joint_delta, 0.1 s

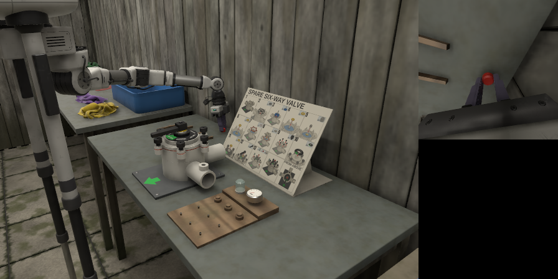R joints -28 82 96 60 89 74 36, 901 -52 784, 5 -13 -99, 92 38 0, 24. Torso joints 637. Base. Camera -109 -1154 1310, 60 71 -37, 76 -65 -3

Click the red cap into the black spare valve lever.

R464531494600496519436490 B500500500
